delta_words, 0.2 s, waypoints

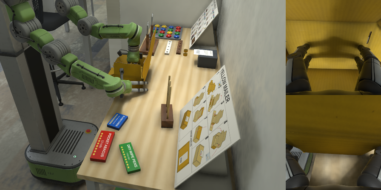R -68 727 1102, 20 53 82, 98 -13 -15, 126, tips 18 -101 127, 18 103 128, -18 102 129, -18 -102 129. L -40 717 1223, 0 100 0, 18 0 98, 125, tips 19 71 147, 18 -70 147, -18 -71 146, -18 71 147. Base. Camera 1583, 1 58 82, 100 -2 0

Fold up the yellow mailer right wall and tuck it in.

R left 1 up 4 away 5 tipaway 2 cw 1 tipleft 1t500500500i500498502m500500500r500500500 L left 3 down 18 away 2 ccw 1 close 15t499493502i500504501m500501500r500500501 B500500500
